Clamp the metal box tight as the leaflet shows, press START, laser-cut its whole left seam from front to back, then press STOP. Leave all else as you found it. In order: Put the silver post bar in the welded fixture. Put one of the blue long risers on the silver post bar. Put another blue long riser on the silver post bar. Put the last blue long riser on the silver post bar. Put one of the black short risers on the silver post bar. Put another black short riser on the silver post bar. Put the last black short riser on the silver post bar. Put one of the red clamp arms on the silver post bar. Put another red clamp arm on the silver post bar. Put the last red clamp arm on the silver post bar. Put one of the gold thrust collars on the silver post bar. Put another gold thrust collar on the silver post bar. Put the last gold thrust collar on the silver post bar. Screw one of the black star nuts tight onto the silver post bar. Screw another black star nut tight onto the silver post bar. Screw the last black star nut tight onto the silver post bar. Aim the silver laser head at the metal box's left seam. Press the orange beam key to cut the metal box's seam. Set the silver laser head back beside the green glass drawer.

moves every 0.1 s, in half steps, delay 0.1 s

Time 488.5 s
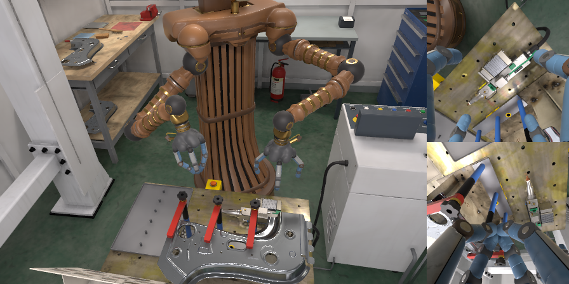C538 R468722482522593470596484522006t500486678i511498679m501511679r490499679e390720557 L553751494500600501598500480156t500588679i587500679m500413679r413500678e635660552

L469576491e462548483
L478558495
L487534497
L496514499
hold
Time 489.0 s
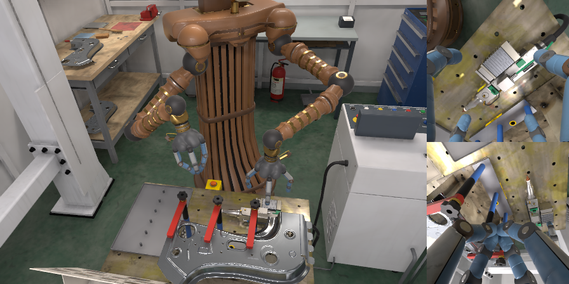C538 R468722482522593470596484522006t500486678i511498679m501511679r490499679e390720556 L546767491500600501598500480156t500588679i587500679m500413679r413500678e628668549

hold
hold
hold
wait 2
L505498504
hold
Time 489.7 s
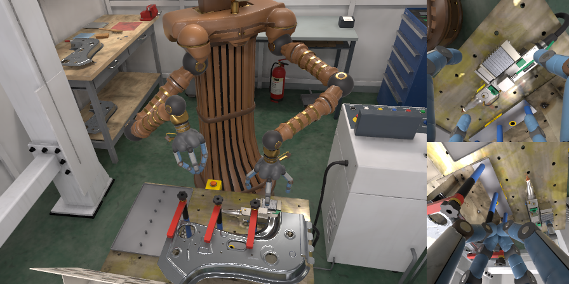C538 R468722482523593470596484522006t500486678i511498679m501511679r490499679e390720556 L546767491500600500598500480156t500588679i587500679m500413679r413500678e629668549

hold
hold
hold
hold
Rm500496498
hold
hold
hold
hold
hold
hold
hold
hold
hold
hold
hold
hold
hold
hold
hold
hold
hold
hold
hold
hold
hold
Rm499496498
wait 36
Rm500496498
hold
hold
hold
hold
hold
hold
hold
hold
hold
hold
hold
hold
hold
hold
hold
hold
hold
hold
L502524501
L503554500500502500500e488528498
Rm499496498 L503578500500504500500
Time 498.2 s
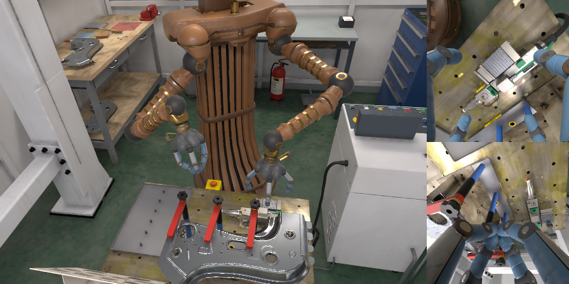C538 R468722482523593470596484522006t500486678i511498679m501511679r490499679e390720556 L547771491500600501598500480156t500588679i587500679m500413679r413500678e628671549

L505586497497504500500
L506582499
L503570502497502500500e482540501
L500564503e480532499
L502558501
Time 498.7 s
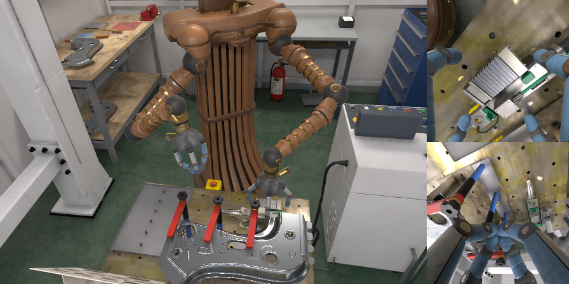C538 R468722482522593470596484522006t500486678i511498679m501511679r490499679e390720556 L547792491500600500597500477156t500588679i587500679m500413679r413500678e624683550

L502550501
L502538501
L500532503
L500526503
L500514503
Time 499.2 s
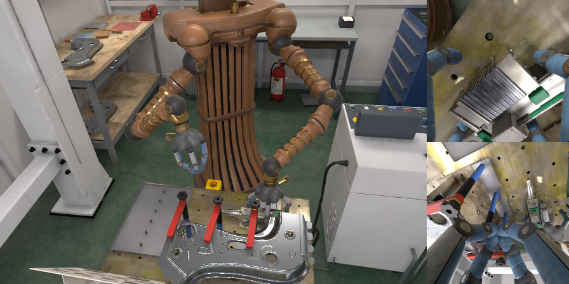C538 R468722482522593470596484522006t500486678i511498679m501511679r490499679e390720556 L548805491500600500597500477156t500588679i587500679m500413679r413500678e621691551

hold
hold
Lt500494500i498500500m500502500r503500500
Lt500491500i495500500m500505500r506500500
Lt500493500
Lt500498500i495500500m500505500r501500501
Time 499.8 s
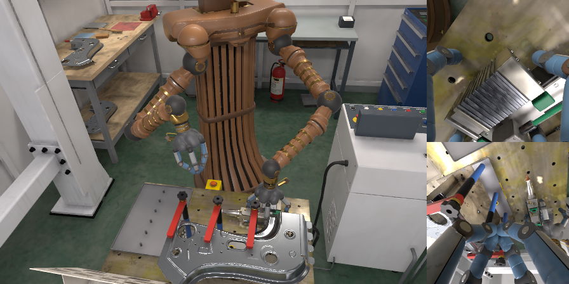C538 R468722482523593470596484522006t500486678i511498679m501511679r490499679e390720556 L548806490500600499597500477146t500581679i585500679m500415679r414500678e621691551

Li495500500m500505500
Li495500500m500505500
Lt500499500i495500500m500505500
Lt500498500i495500500m500505500r500501500
Lt500497500i495500500m500505500
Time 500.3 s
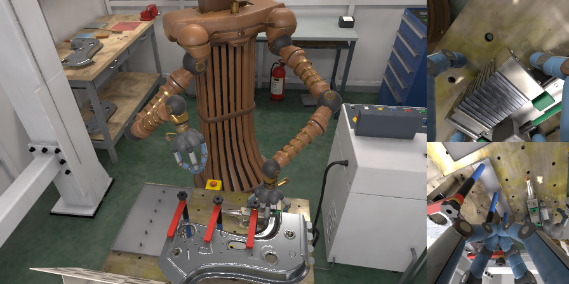C538 R468722482523593470596484522006t500486678i511498679m501511679r490499679e390720556 L548806490500600499597500477139t500580679i578500679m500422679r414500679e621691551

Li495500500m500505500
Lt500498500i495500500m500505500
Lt500498500i495500500m500505500
Lt500498500i495500500m500505500
Lt500497500i495500500m500505500
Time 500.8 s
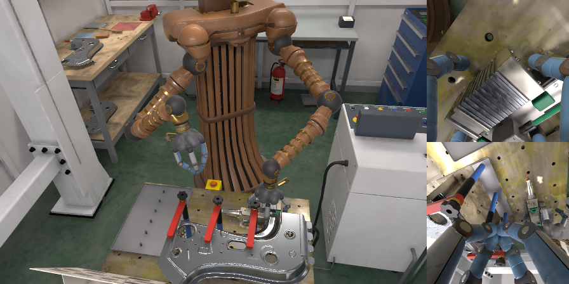C538 R468722482523593470596484522006t500486678i511498679m501511679r490499679e390720556 L548806490500600499597500477129t500577679i571500679m500429679r413500679e621691551

Lt500496500i495500500m499500500
Lt500495500i495500500m500499500
Lt500496500i495500500m500499500
Lt500495500i495500500
Lt500501500i495500500
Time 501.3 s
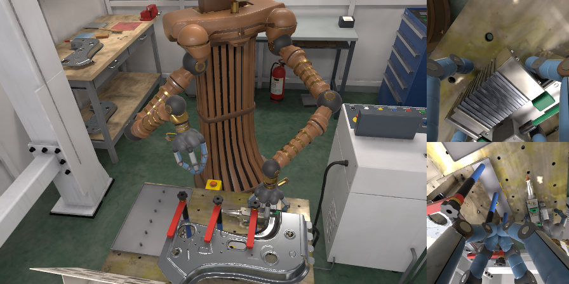C538 R468722482523593470596484522006t500486678i511498679m501511679r490499679e390720556 L548806490500600499597500477124t500572679i564500679m500429679r413500679e621691551

Lt500501500i495500500
Li495500500
Li495500500
Li495500500
Rm500496498 Li495500500
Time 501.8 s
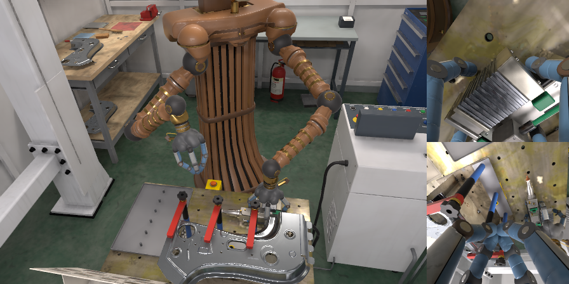C538 R468722482523593470596484522006t500486678i511498679m501511679r490499679e390720556 L548806490500600499597500477124t500572679i557500679m500428679r413501679e621691551

Li495500500
Li495500500
Li495500500
Lt500496500i495500499m500505500r505499501
Lt500487498i483500495m500519498r519499500
Lt500478496i472500489m500531494r533499498
Lt500476495i467500487m500535492r538500497
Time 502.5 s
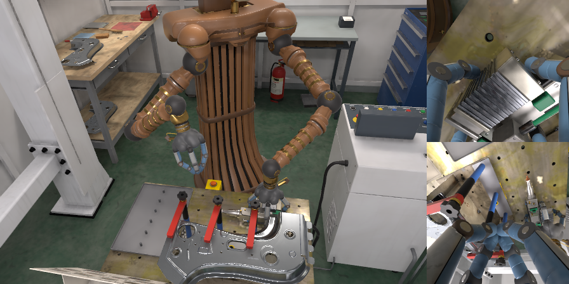C538 R468722482523593470596484522006t500486678i511498679m501511679r490499679e390720556 L548806491500600500597500477119t500569678i551500678m500431679r416500679e621691551

hold
Lt500477496
hold
hold
hold
hold
hold
hold
hold
hold
hold
hold
hold
Rm499496498
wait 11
Re496490499 L500494503
R504496501501500498500e488482498 L500490503
R506494499501500496500e486480499 L500480503
R507492498e484480498 L502468501
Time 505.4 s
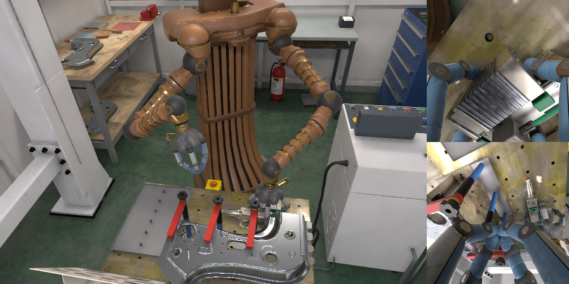C538 R469722481524593470596483522006t500486678i511498679m501511679r490499679e387717556 L548806491500600500597500477119t500569678i551500678m500431679r416500679e621691551

R510490497499502494500e490482497 L500450500
R512488497500502490500e491484498 L500436500
R515488494500500490500e492486497 L500432500500500500500e509460492
R518488494502500488500e497488495 L501418498e513452493
R519486492500502487500e504498495 L504396498e517450495
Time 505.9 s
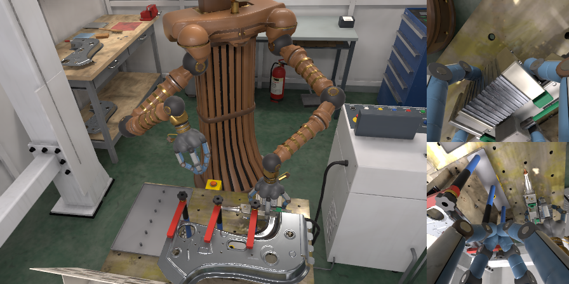C538 R473719479530591471594475521006t500486678i511498679m501511679r490499679e385712556 L548793491500600501597500477119t500569679i549500678m499431679r422501680e624682550

R520484491501502486500 L507394498496502499500e517452495
R523484490501502486500 L509398495491504495500e511446493
R524486489500502484500 L512404494487506490500e505440491
R523486487501502483500 L519402492484510485500e502430491
R524486489501502483500e510510497 L523402490479514481500e501420493
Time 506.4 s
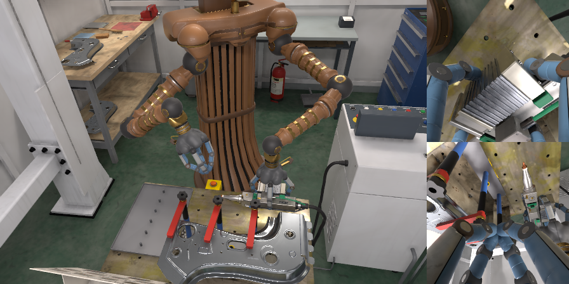C538 R479716475543586472590461519006t500486678i511498679m501511679r490499679e388715554 L551769489508600494596491473119t500569679i549499678m499431679r422500680e628667549

R526488487500502484500e517520491 L528398487473516476500e497412495
R526490487500502484500 L534398486470518471500e491410495
R526490487501502483500 L535398485469520468500e488414498
R524490489501502483500 L536400483469520468500e490420503
R526492490501502483500 L538400484468520467500e488418506
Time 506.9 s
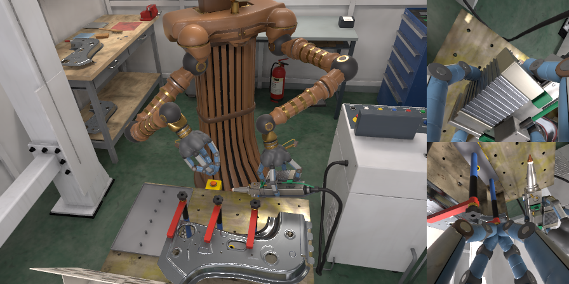C538 R486713470555579472584448516006t500486678i511498679m501511679r490499679e392719553 L561745483530590467583459463119t500568679i550499678m500430679r423498680e628644549

R527494488500504484500 L541400484466520468500e490420510
R526496487501504486500 L538402484468520470500e488428511
R524496489501502483500 L540402485469520468500e487432513
R524496489501502483500e536536500 L538404484468520470500e503456515
R524496489500502484500e538536497 L541404484468518470500e522482517
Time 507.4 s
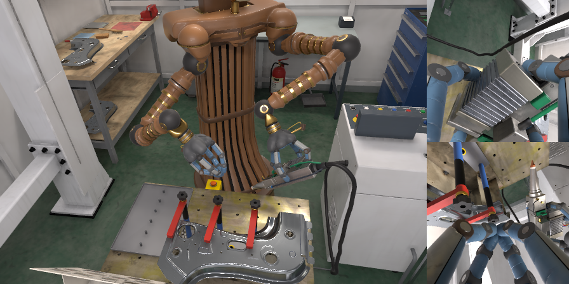C538 R493712466566570472575435514006t500486678i511498679m501511679r490499679e399726552 L572721476544565437558427464119t500566679i550497678m501428679r423496680e628625553

R527500488500502484500m500496498 L542404485468518470500e534498519
R524500489501502483500 L542404482466520468500e529490521
R523500490501502483500r504500498 L541404484465520470500e533492523
R523502490502504484500 L539404483465520470500e541504525
R524502489501504486500 L537412479467520471500e546512526
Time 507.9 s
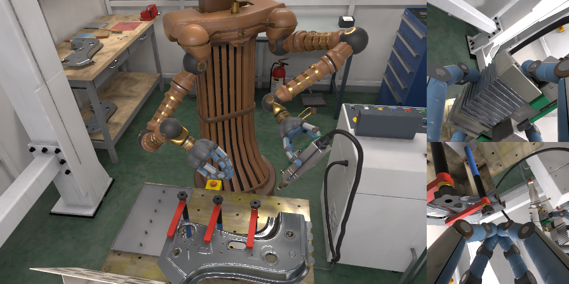C538 R501713462575560472564424511006t500486678i511498679m501511679r490499679e406734553 L584696469544531416527406479119t500564678i550495678m501426679r423495680e639623560

R524504489500502484500i495499498 L535418475470518474500e544520525
R524506489500502484500 L525430469473516479500
R523504490501502486500 L515442461476512481500e515516507
R518504494502502488500 L500456454482508488500e508538493
R516504492500502490500 L489472453488506493500
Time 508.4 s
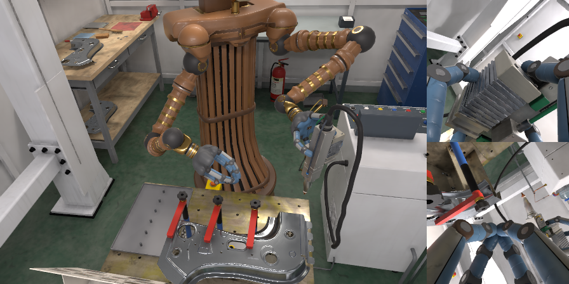C538 R507714458582550471554416509006t500485678i511498679m501511679r490499679e412739555 L589681458536506407505400495119t500563678i550495678m501425679r423494680e646626564

R515502494500502490500 L480482454
R514502496500502490500 L472492458
R511500499499502492500m499496498 L466496465495502503500
R510500500499500494500 L466496473
R507498501501500496500 L470496484
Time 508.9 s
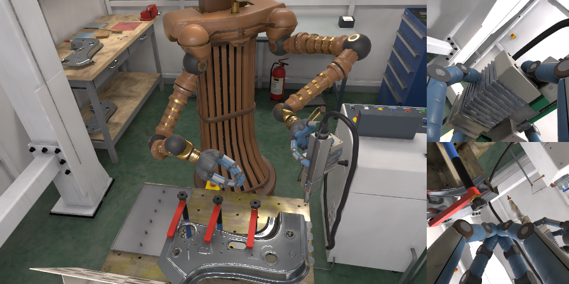C538 R510715456585543471547412508006t500485678i511498679m501511679r490499679e416743556 L582681446535503406502400498119t500563678i550495678m501425679r423494680e639631558

R506498502 L475494490
R503496502498502499500 L481492498
R503496502498500499500i496500498 L487490500
hold
hold
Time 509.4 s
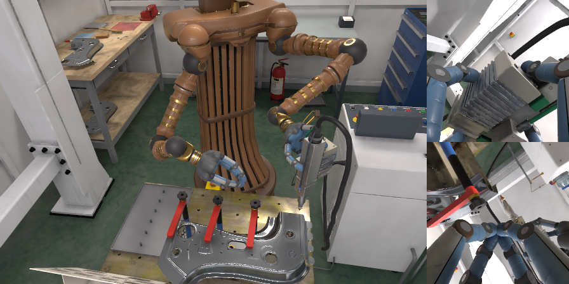C538 R511715455586542471546411507006t500485678i511498679m501511679r490499679e417743556 L578682444535503406503400498119t500563678i550495678m501425679r423494680e636633555

hold
L499488504495500503500
R501496506
R502494507
R504494508
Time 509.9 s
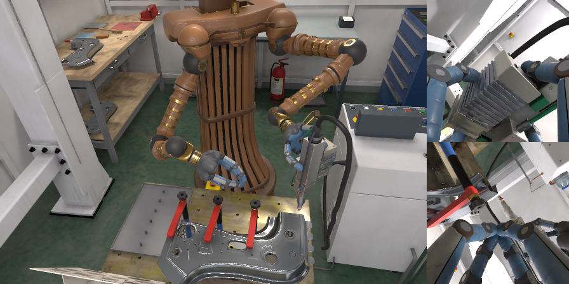C538 R512715455586542471546411507006t500486678i511498679m501511679r490499679e417743556 L578682444535502406503400499119t500563678i550495678m501425679r423494680e636634555

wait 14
Ri497500498
hold
hold
hold
Rr504501498
hold
hold
hold
hold
hold
hold
hold
hold
hold
hold
hold
Ri496500498
hold
hold
hold
hold
hold
hold
hold
hold
R502498504500502500500
R507500508502506497500 L501490506
R514504514505514494500 Le498500499
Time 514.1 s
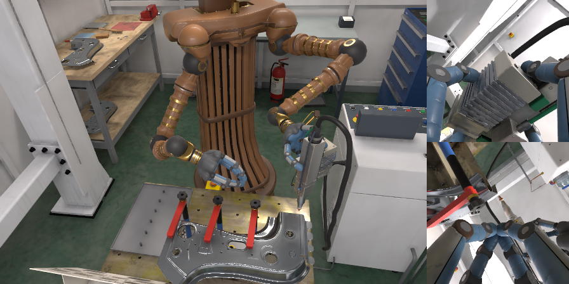C538 R512715456586541469545411506006t500486678i511498679m501511679r490499679e418744557 L578682444535502406503400499119t500563678i550495678m501425679r423494680e636634555

R527510524507524491500
R541512532510532485500e561558561
R545514536511538483500e568560569 L502490504
R544514535512538484500e584558571
R542512531512536484500e601554570
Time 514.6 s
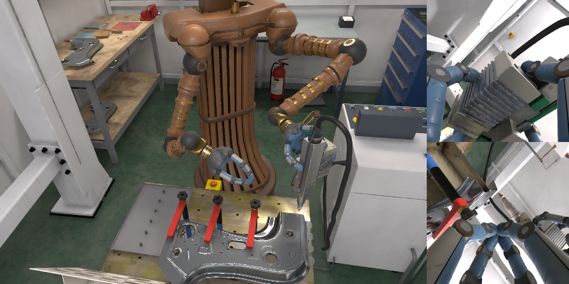C538 R522719462578535448531406485006t500486678i511498679m501511679r490499679e435759574 L578682444535502406503400499119t500563678i550495678m501425679r423494680e635633555

R540512529511534486500e609544566 L499490504
R538512530511532486500
R536510529510530487500 L501490506
R537510527510530487500
R539510525510530487500
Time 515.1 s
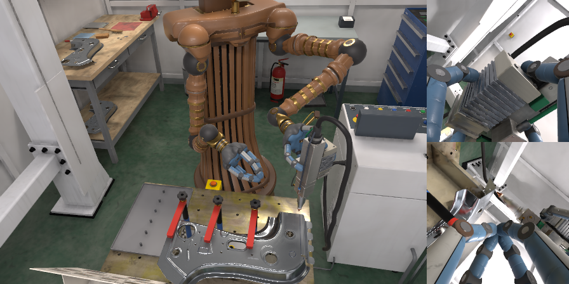C538 R531723468565531430511406468006t500486678i511498679m501511679r490499679e469769595 L578682444535502406503400499119t500563678i550495678m501425679r423494680e635633555

R540510527510532487500e604498572 L500490503
R545512530510536485500e590490579
R550514534510540485500e580484586 L499490504
R551514535507542485500e570478586
R552512534502540484500e565474585 L501490506
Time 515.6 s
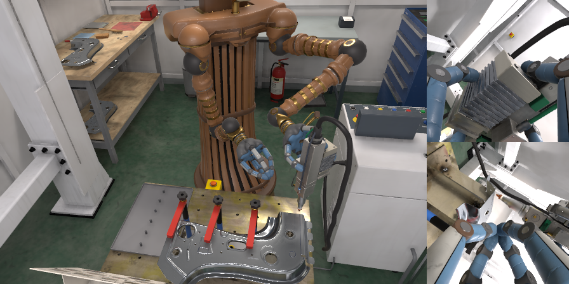C538 R543726474542530414484409461006t500486678i511498679m501511679r490499679e495765618 L578682444535502406503400499119t500563678i550495678m501425679r423494680e635634555

R552512534501540486500e568468579
R552512531501540486500e575460572
R552508531500538484500e585450570
R549508529500536487500e588442562 L498490503
R547506527500534487500e587438551 L498490503
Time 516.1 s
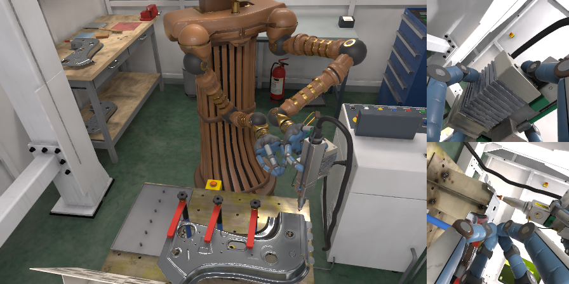C538 R555729481513528405459414470006t500486678i511498679m501511679r490499679e516753639 L578683444535502406503400499119t500563678i550495678m501425679r423494680e635634555

R538504520500528490500
R524502514499518494500e565448531
R511502509e538468517 L498490503
hold
hold
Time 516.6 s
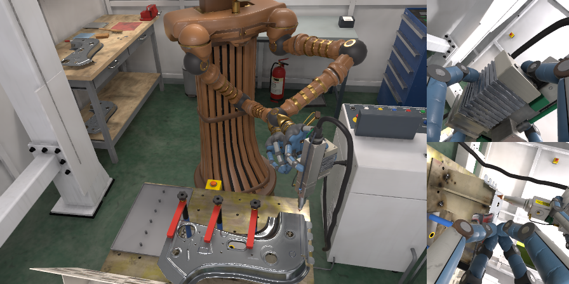C538 R561730484501527404450416476006t500486678i511498679m501511679r490499679e529742647 L579683444535502406504400499119t500563678i550495678m501425679r423494680e635634555

R499498502
hold
hold
L495486503
Rm500496498
hold
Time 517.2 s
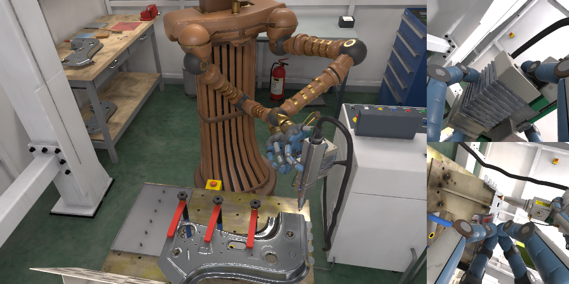C538 R561730484501527404451416476006t500486678i511498679m501511679r490499679e529742647 L578683444535502406504400499119t500563678i550495678m501425679r423494680e635634555

hold
hold
hold
hold
hold
hold
hold
hold
hold
hold
hold
hold
hold
hold
hold
hold
hold
hold
hold
hold
hold
hold
hold
hold
hold
hold
Rm499496498
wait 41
Rm500496498
hold
hold
hold
hold
hold
hold
hold
hold
L498490503
L498492503
L497494500
L497494500
L500494500
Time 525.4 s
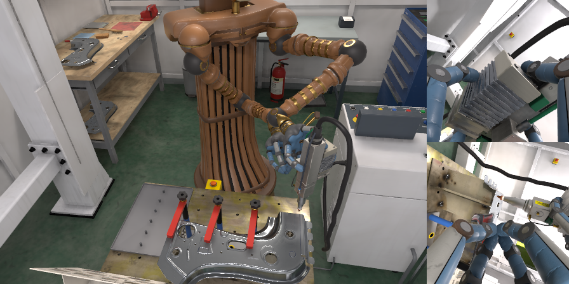C538 R561730484501527404451416476006t500486678i511498679m501511679r490499679e529742647 L578683444535502406504400499119t500563678i550495678m501425679r423494680e635635555

L500494500
L500494500
hold
L499492502
hold
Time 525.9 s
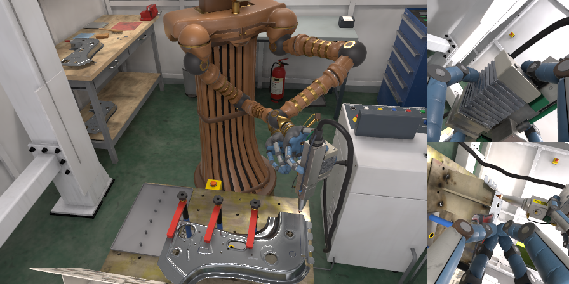C538 R561730484501527404451416476006t500486678i511498679m501511679r490499679e529742647 L579685443535502406504400499119t500563678i550495678m501425679r423494680e635635554

hold
Rm499496498
hold
L496490502
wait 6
L498488503
hold
hold
hold
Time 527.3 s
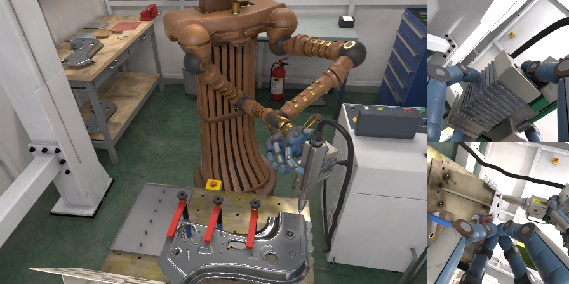C538 R561730484501527404451416476006t500486678i511498679m501511679r490499679e529742647 L579685443535502406504400499119t500563678i550495678m501425679r423494680e635636554

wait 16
Ri496499498
hold
hold
hold
hold
hold
hold
hold
Rm500496498
hold
hold
hold
hold
hold
hold
hold
hold
hold
hold
hold
hold
hold
hold
Ri496500498
hold
hold
hold
Rm499496498
hold
R492502504502498501500
R479510507502488507500
R470516509504478511500e409568464
R464518510506474512500e383582445
R463520509507474513500e391568444
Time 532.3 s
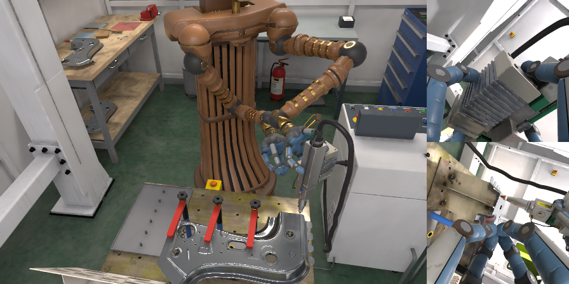C538 R556734485511530405460414468006t500486678i511498679m501511679r490499679e512754641 L579685443535502406504400499119t500563678i550495678m501425679r423494680e635635554

R465520508507474513500e411550455
R468518508507472513500e426536462
R461524510510468516500
R450530511512462520500
R444534512511456522500
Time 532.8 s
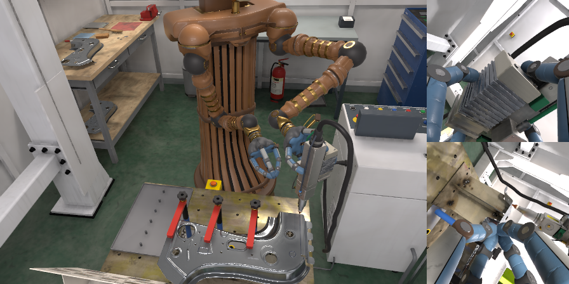C538 R546741488533540414485413453006t500486678i511498679m501511679r490499679e491763634 L579685443535502406504400499119t500563678i550495678m501425679r423494680e635635554

R439538513511452524500
R438538514514450527500
R435540517516446528500
R433544521516442531500
R435544525516440531500
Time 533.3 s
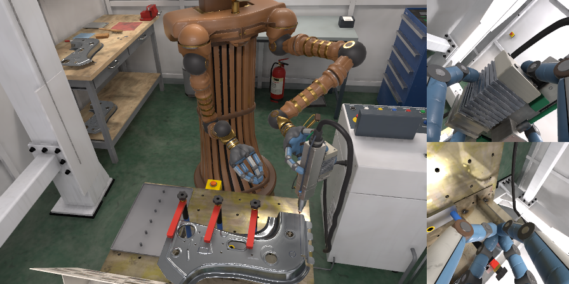C538 R530754492555560442531420448006t500486678i511498679m501511679r490499679e480768621 L579685443535502406503400499119t500563678i550495678m501425679r423494680e635635554

R436542529516440531500
R435546537516442531500
R431548545516446531500
R450536537514462524500
R477516520
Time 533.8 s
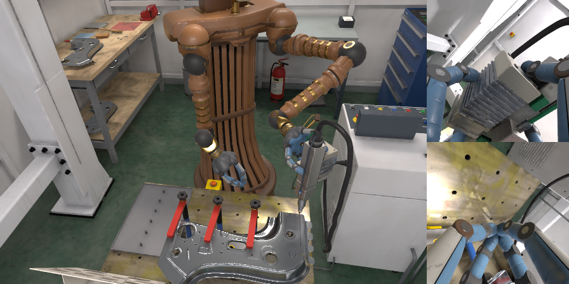C538 R514766503557579478571439465006t500486678i511498679m501511679r490499679e473769604 L578685443535502406503400499119t500563678i550495678m501425679r423494680e635635554

R493504509503494505500
R497500508502496504500
R497500508
R497502508502498501500
R497502508500498503500
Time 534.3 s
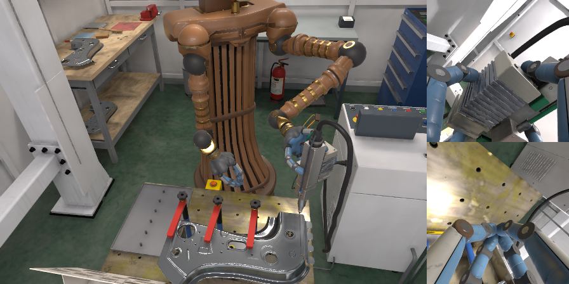C538 R512768504555581482574442466006t500486678i511498679m501511679r490499679e472769603 L578685443535502406503400499119t500563678i550495678m501425679r423494680e635635554

R497502508500498503500m500496498
R497500508502498501500
R495500506502498501500
R495500506500498503500
R497500508500498503500
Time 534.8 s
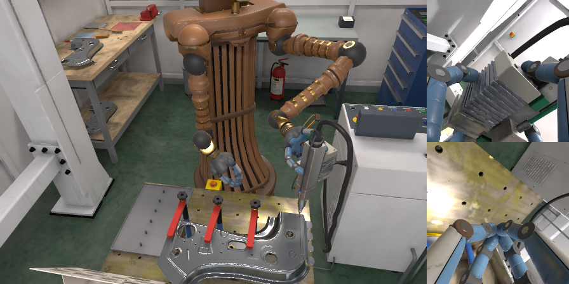C538 R511769505554583483576444467006t500486678i511498679m501511679r490499679e472769603 L578685443535502406503400499119t500563678i550495678m501425679r423494680e635635554

R497500508500496503500
R497502508
R497502508
R497502508502498501500
R495502509e488500493
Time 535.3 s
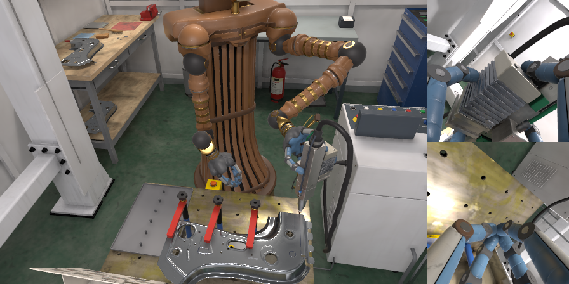C538 R510770507553583485578445469006t500486678i511498679m501511679r490499679e472769604 L578685443535502406503400499119t500563678i550495678m501425679r423494680e635635554

R497502508500498503500e484500495
R497500508e484500495
R495500506500496503500e485500493
Re489500491
R498498506
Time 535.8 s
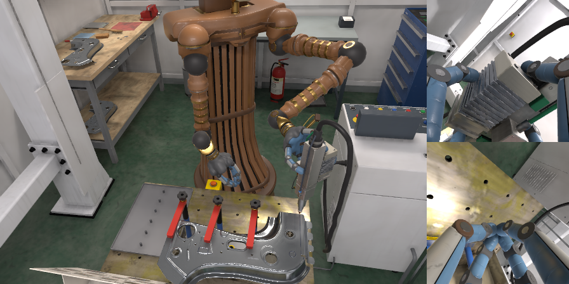C538 R509771508552585487579447470006t500486678i511498679m501511679r490499679e468769603 L578685443535502406503400499119t500563678i550495678m501425679r423494680e635635554

R497500508502498501500e490500497
R495502509e485500496
R498504509500496503500e485500496
R497502508e487500494
R495500506e488500496
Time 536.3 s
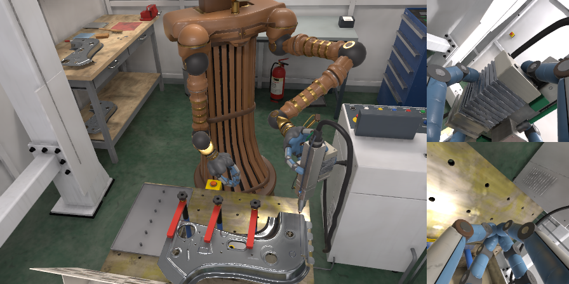C538 R508772509551585489581448471006t500486678i511498679m501511679r490499679e465769604 L578685443535502406503400499119t500563678i550495678m501425679r423494680e635635554

R495500506502498501500e489500494
R495500506500496503500e489498491
R497500508e491498495
R497502508e492500497
R498502509502498501500e491500495
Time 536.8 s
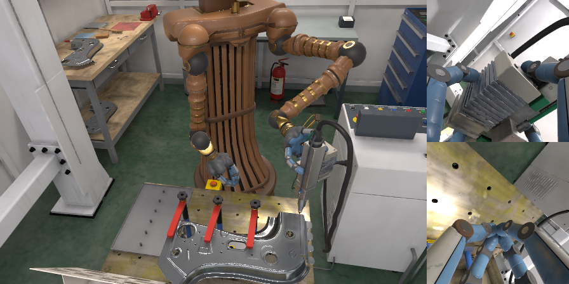C538 R507772510550586490582449473006t500486678i511498679m501511679r490499679e461769604 L578685443535502406503400499119t500563678i550495678m501425679r423494680e635636554

R498502509e489498494
R497500508500498503500e491498495
R495500506e492500494
R495500506499496502500e489498494
R490506515502492504500m499496498e475496496
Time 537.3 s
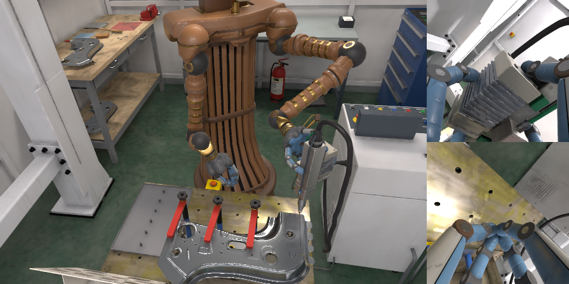C538 R506773511548587492583451474006t500486678i511498679m501511679r490499679e457769603 L578685443535502406503400499119t500563678i550495678m501425679r423494680e635635554

R485512526504490508500e460494496
R482514529503488510500e451494497
R481514531503486510500e451492497
R479514529504486508500e454490497
R478516531504486508500e453488498
